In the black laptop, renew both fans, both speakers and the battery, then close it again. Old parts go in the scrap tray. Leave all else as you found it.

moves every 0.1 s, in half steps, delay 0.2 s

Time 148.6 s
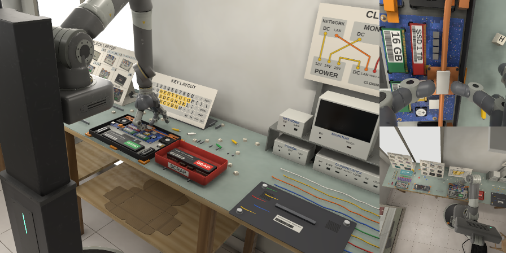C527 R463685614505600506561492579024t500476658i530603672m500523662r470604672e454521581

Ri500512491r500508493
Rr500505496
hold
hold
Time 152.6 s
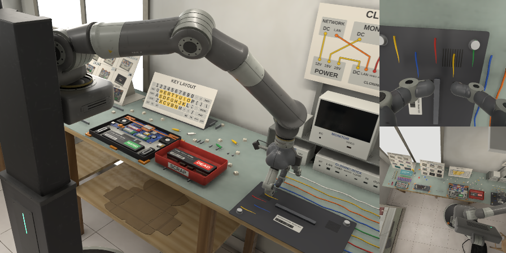C527 R586677490500600501562499579024t500475658i530624658m500522660r470625657e506549476

R540510460
R524510476
R510506490
hold
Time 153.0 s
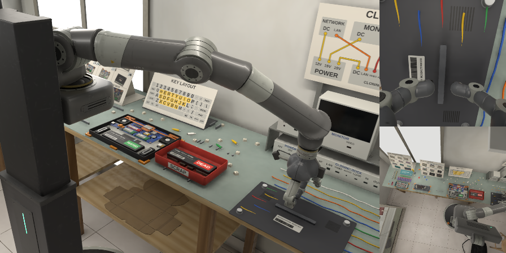C527 R598678477499600501562500579024t500475658i530624658m500522660r470625657e509567479

R502500499
hold
hold
R500514500
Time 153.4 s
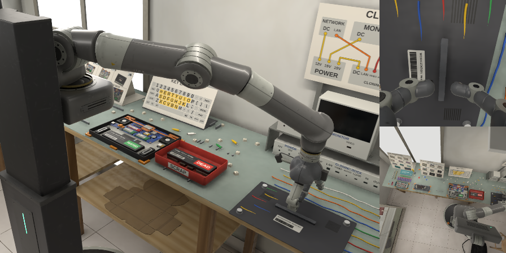C527 R599679476500600500562500579024t500475658i530624658m500522660r470625657e509569480

R502532499
R500546500
R501546502
R501536502499500498500
R502522499
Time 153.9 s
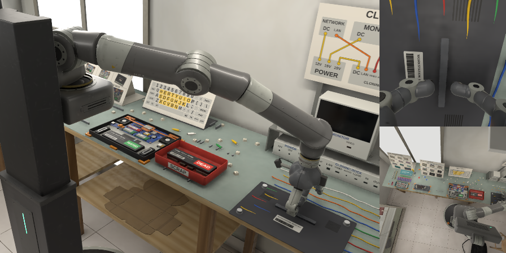C527 R599684476500600500562500579024t500475658i530624658m500522660r470625657e509576481

hold
R500502500
hold
hold
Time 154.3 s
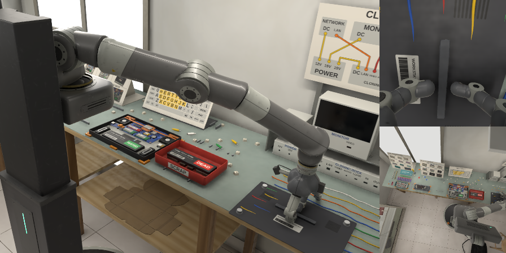C527 R600690476500600500562500579024t500475658i530624658m500522660r470625657e509582483

Rt500505500i500501499m500495500
hold
Rm500495500
Rt500504500m500495500
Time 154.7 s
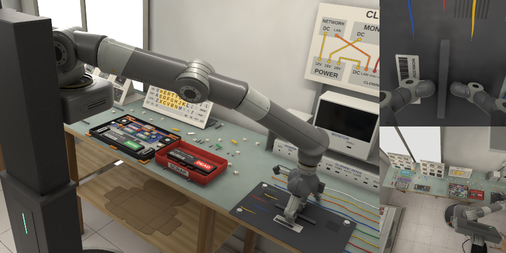C527 R600690476500600500562500579020t500477658i530623658m500520660r470625657e509581483

Rm500495500
Rt500503500m500495500
Rt500504500m500501500
Rt500499500m500499500
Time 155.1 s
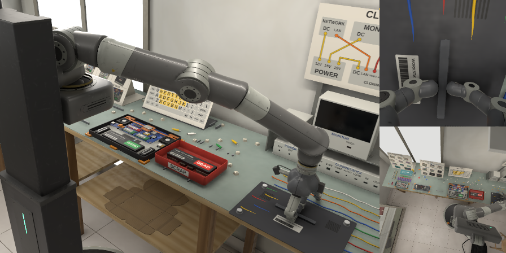C527 R600690476500600500562500579011t500481658i530623659m500516660r470625657e509581483

Rt500507496i500499500m500487493r500496503
Rt500513491i500496503m500475484r500493506
Rt500519487i500493505m500469477r500493506
Rt500518488i500494505m500470478r500492506
R499492498t500519488i500495504m500469478r500492506
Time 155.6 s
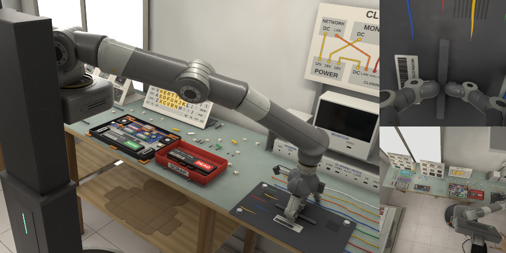C527 R600691476500600500562500579007t500483657i530619662m500513659r470622659e509581483

R499478498i500495504r500492506
R500454500r500492505
R500428500t500520487i500497502m500469477r500492505
R492422506r500492505
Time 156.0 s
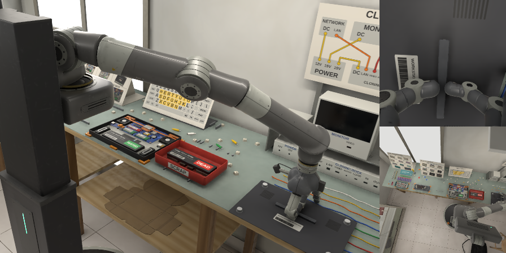C527 R600688476500600500562500579007t500483657i530611669m500513660r470611667e509579482

R480436518r500492505e491420475
R461460532e488420477
R442480549i500498501m500469476
R428494561
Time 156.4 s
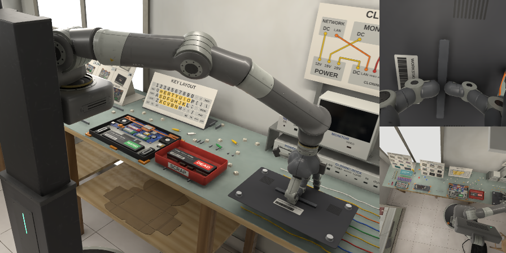C527 R597673478501600500562500579006t500483658i530609670m500513660r470607671e508561477

R421498569
R418498571i500496502
R415498570
R413498571i500495503e485446519
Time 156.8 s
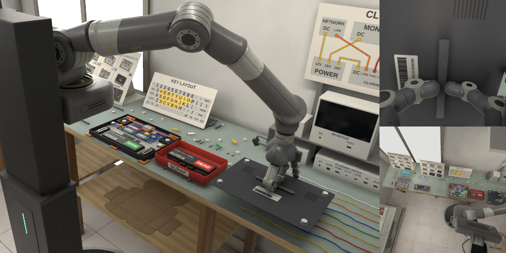C527 R581672492501600500562499579006t500483658i530608670m500513660r470606671e505543476

R414498573i500494504e487452523
R416498572
R418498571i500495503
R416498572i500498501
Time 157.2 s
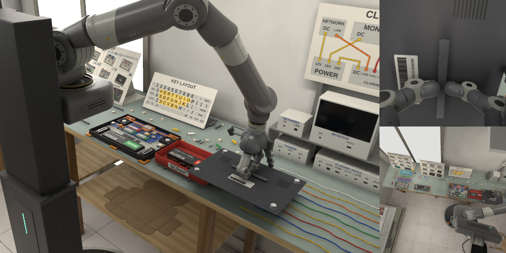C527 R562672508501600500562499578006t500483658i530607671m500512660r470606671e501530481

R415498570
R415498570i500497502
R415498570
R416498572e488476558
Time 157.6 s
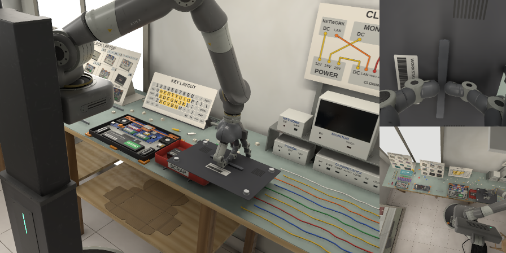C527 R545672522501600500562499578006t500483658i530607671m500512660r470606671e499520492

R416500572i500498501e486478564
R416500572
R416498572499498503500
R415498570i500497502
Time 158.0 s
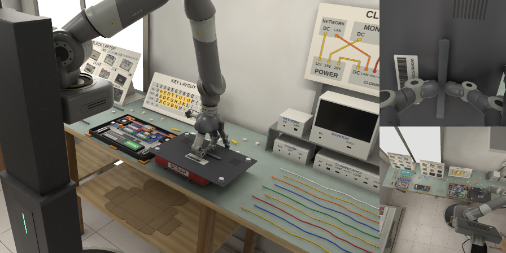C527 R524672540501600500562500578006t500483658i530607671m500512660r470606671e496514507

R415498570
R416498572
R415498570
R416498572i500498501
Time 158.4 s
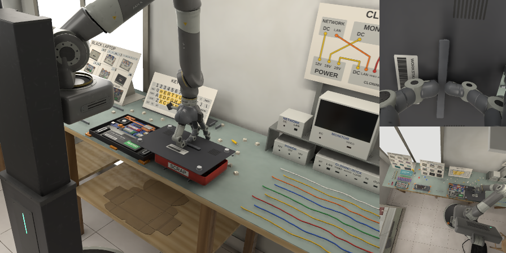C527 R505672556500600500561500579006t500483658i530607671m500513660r470606671e490510526

R416500572
R415500570
R415498570i500497502m500469475
R415498570e442500565
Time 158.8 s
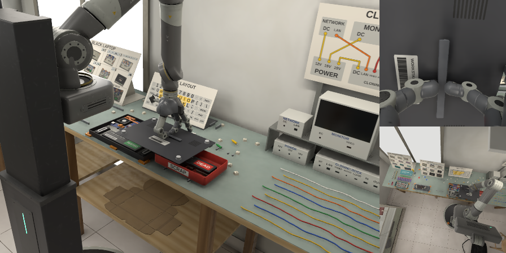C527 R486672572500600500562500579006t500483658i530607671m500512660r470606671e479508546

R415498570e442502558
R419500568e446504552
R420504567i500499501e448508551
R432512559e455516547
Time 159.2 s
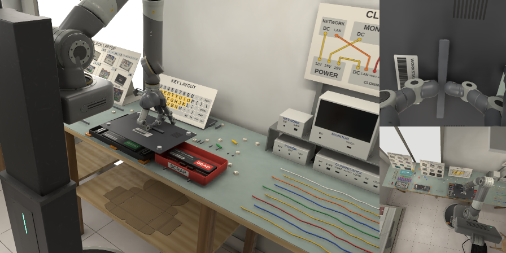C527 R468672588500600499562500579006t500483658i530607671m500512660r470606671e466508561

R448526543e465526546
R468530526i500501499e479528536
R486524512e489522522
R497512504e496512509
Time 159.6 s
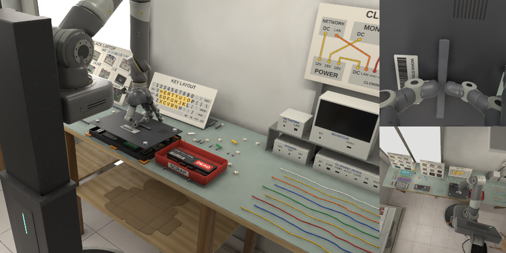C527 R454677600500600499561501579006t500483658i530607671m500513660r470606671e455511572

Ri500497502e501504502
R500498500i500495503
hold
Ri500498501
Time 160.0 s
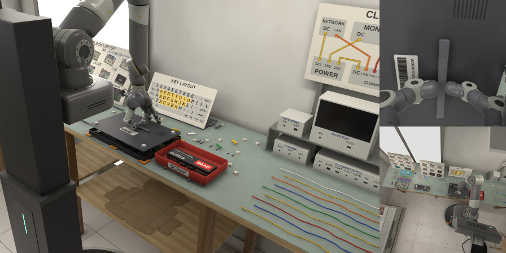C527 R453679601500600500561500579006t500483658i530607671m500513660r470606671e454514576

R500504500502500499500i500497501
R502514499504500495500
R502520499506500494500i500495503
R500518500i500493504
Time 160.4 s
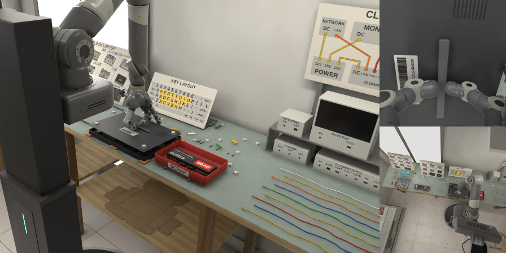C527 R453680601501600501561499579006t500483658i530606671m500513660r470606671e453515576

R499514498
R500512500
R500514500
R500518500
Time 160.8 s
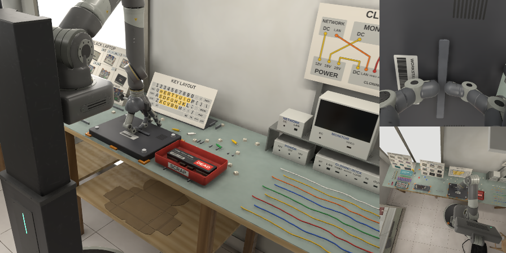C527 R453684601503600503561496579006t500483658i530606671m500513660r470606671e447517581

R500522500
R500524500i500494503m500469477
R499524498
R499524498
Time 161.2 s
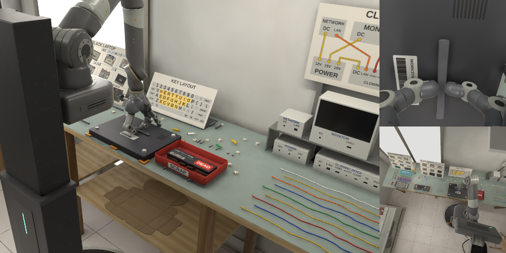C527 R454684601503600504561495579007t500482657i530606671m500513659r470606671e446518582

Rt500520488i500492504
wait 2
R499508498
R499494498
R499494498t500521488i500491504
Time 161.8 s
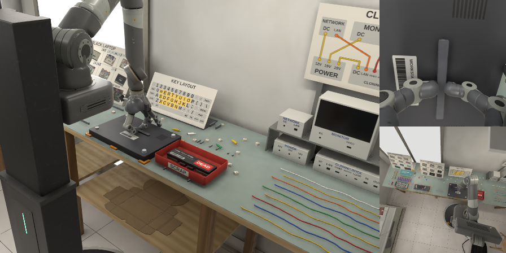C527 R454684601503600504561495579007t500482656i530605671m500512659r470605671e446518582

hold
R498496496
hold
R499498498t500516490i500495503m500476483r500496502
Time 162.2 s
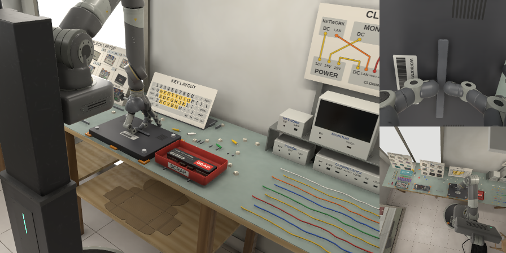C527 R454684601503600503561496579006t500482658i530604671m500511661r470605672e447518581

R499500498t500506497i500498501m500491495r500499501
Rt500499500i500499500m500501500r500501500
Rt500497500i500499500m500502500r500499500
Rt500496500m500503500r500500499
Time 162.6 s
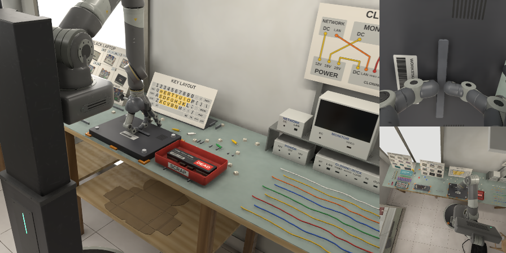C527 R454684601503600503561496579007t500482658i530605671m500512661r470606671e447518581

R499502498t500495500i500499501m500504500r500501499
Rt500493500i500509495m500509499r500506496
Rt500497500i500515490r500511492
Rt500500499i500517488m500504499r500514489
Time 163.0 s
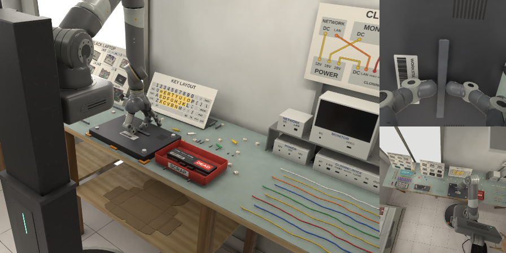C527 R454684601503600503561496579015t500478658i530606670m500516661r470607670e447518581

Rt500499500i500511492m500502500r500512491
Rt500499500i500506496r500508494
Rt500499501r500505497
hold
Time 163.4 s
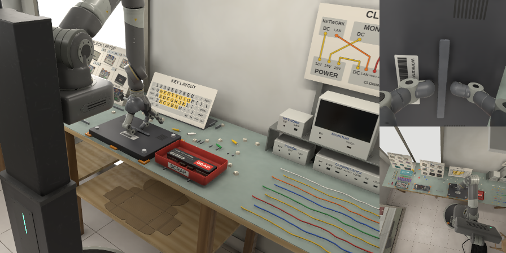C527 R453684601503600503561496579023t500476657i530623658m500522660r470621660e447518581

Ri500501499r500501499
hold
R500498500t500496500m500504500
R500486500t500486501m500513500r500503497
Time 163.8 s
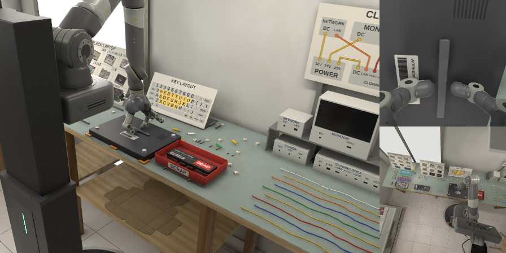C527 R453684601503600503561496579024t500475658i530623659m500522660r470623658e447518581

R500470500t500484507m500520513r500503497
R497452495t500479517m500522517
R492440489m500515515e510448454
R481436476498500501500t500490511
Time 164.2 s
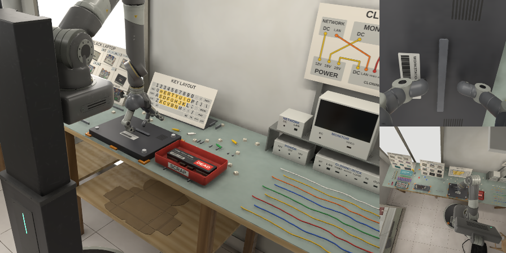C527 R453679601503600503561496579051t500463662i530623659m500538668r470622659e448515579

R472438465
R464434454496500502500
R457428448496500505500t500501499
R459432449
